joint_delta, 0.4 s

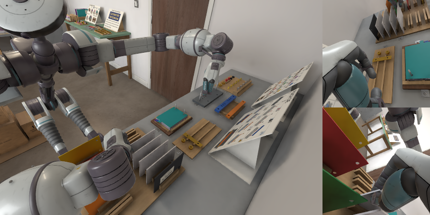R joints 105 33 -61 95 -50 91 75, 642 23 96, -5 56 -83, -93 28 25, 0, tips 20 48 153, 25 66 155, 8 54 85. L joints 130 75 -81 87 120 -81 -54, 713 488 161, 0 0 -100, -38 93 0, 12, tips 24 -35 133, 26 -81 135, 8 -54 93. Torso joints 273. Base. Camera 948 -196 584, -47 63 -62, 77 64 6

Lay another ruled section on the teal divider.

R511498505500509504512500t504520492i504480491m501500495 L500500500500500500500499t500500500i500500500m500499499 B500500500
